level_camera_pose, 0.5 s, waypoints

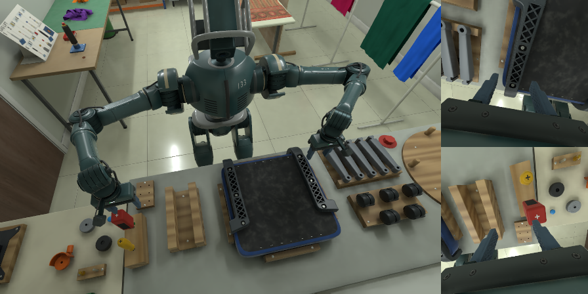R -334 696 252, 0 100 0, -97 0 -24, 66. L 370 746 479, 0 100 0, -98 0 -19, 60. Base. Camera 968, -2 82 58, 100 3 0
R416674313500600500403500476066 L592687370500600500402500481060 B500500500

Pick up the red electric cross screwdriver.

R417674313 L593687370 B499457500
